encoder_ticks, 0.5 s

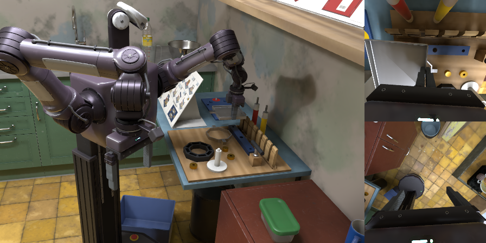R joints -5 143 24 108 -81 54 128, 405 -312 337, 0 0 -100, 0 -100 0, 110. L joints 127 5 102 119 59 25 10, 260 530 131, 0 -1 -100, 73 -69 0, 3. Torso joints 718. Base. Camera 899 -811 842, -51 73 -46, 81 59 5
1987,3678,2326,3276,1130,2662,3501,110,3494,2101,3207,3398,2717,2337,2164,3,718,0,0,2048

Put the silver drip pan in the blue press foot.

1986,3678,2326,3276,1130,2661,3501,110,3508,2365,3119,3184,2729,2374,2092,0,718,0,0,2048
